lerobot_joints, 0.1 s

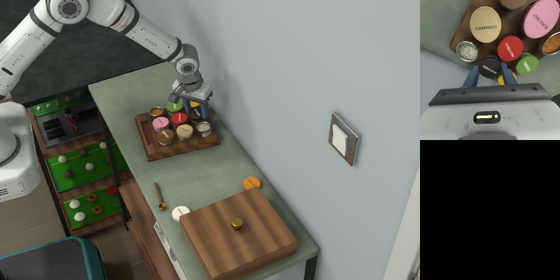R joints 3 44 92 11 37 -54, 675 -6 69, 12 10 -99, -68 73 -1, 49. Torso joints 544. Base. Camera 319 -1281 1186, 22 70 -68, 94 -33 -4
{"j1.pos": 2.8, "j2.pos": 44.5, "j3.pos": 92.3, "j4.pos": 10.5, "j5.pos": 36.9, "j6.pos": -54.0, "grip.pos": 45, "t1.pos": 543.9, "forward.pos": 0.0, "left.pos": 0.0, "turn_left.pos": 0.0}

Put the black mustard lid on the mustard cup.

{"j1.pos": 2.5, "j2.pos": 45.0, "j3.pos": 91.5, "j4.pos": 10.4, "j5.pos": 37.1, "j6.pos": -53.6, "grip.pos": 34, "t1.pos": 543.9, "forward.pos": 0.0, "left.pos": 0.0, "turn_left.pos": 0.0}
